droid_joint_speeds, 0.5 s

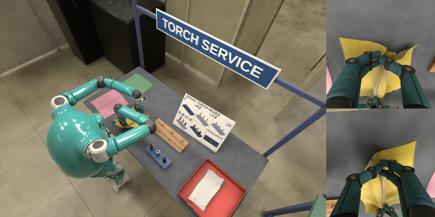R joints 87 36 -80 120 80 -83 13, 307 -13 888, 0 2 -100, 2 100 2, 0, tips 0 -5 142, 12 6 145, -12 0 142. L joints 90 26 -78 76 -93 83 -18, 484 -11 888, -1 0 -100, 7 -100 0, 0, tips 0 4 141, 12 -7 144, -12 -7 145. Torso joints 483. Base. Camera -1 -768 2166, 42 40 -82, 70 -72 0

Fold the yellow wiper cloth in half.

[0.15, 0.05, 0.17, 0.05, 0.24, -0.11, 0.02, 1.00, 0.000, 0.000, 0.000, 0.000, 0.000, 0.000, 0.000, 0.000, 0.000, 0.14, 0.05, 0.10, 0.03, 0.13, 0.14, -0.06, 1.00, 0.000, 0.000, 0.000, 0.000, 0.002, 0.001, 0.000, 0.002, 0.000, 0.000, 0.000, 0.000, 0.000]
